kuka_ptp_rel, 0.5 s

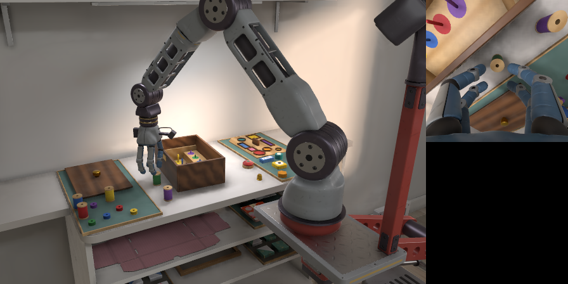R joints 59 34 105 0 41 -110, 582 -470 62, 0 0 -100, 63 78 0, 37, tips 18 -26 147, 18 26 147, -18 26 147, -18 -26 147. Torso joints 359. Base. Camera 953 686 601, -43 -83 -35, -89 46 0

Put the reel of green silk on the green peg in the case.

PTP_REL {A1 -0.04, A2 1.84, A3 0.38, A4 0.01, A5 -2.23, A6 0.04}
GRIP(36.9)
